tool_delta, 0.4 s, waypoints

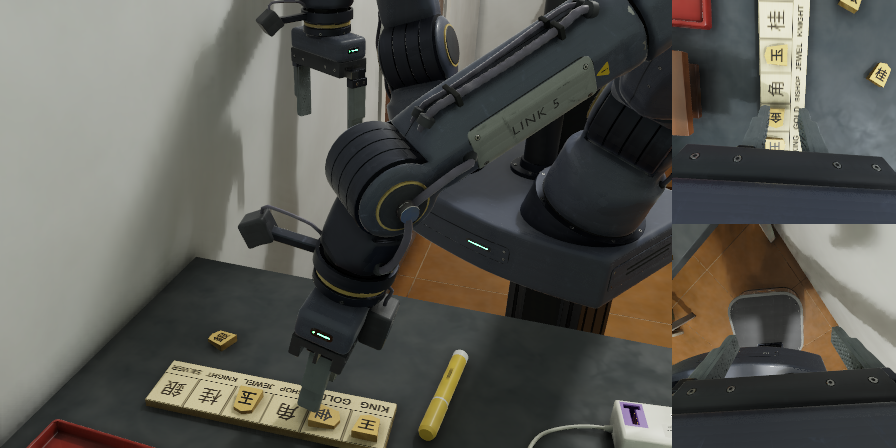R -13 317 896, 0 100 0, -61 0 79, 110. L -18 423 466, -23 97 8, 34 0 94, 33. Camera 469, 0 48 88, 100 1 0

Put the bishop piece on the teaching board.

R500500500500500500500 L523620503491485550506
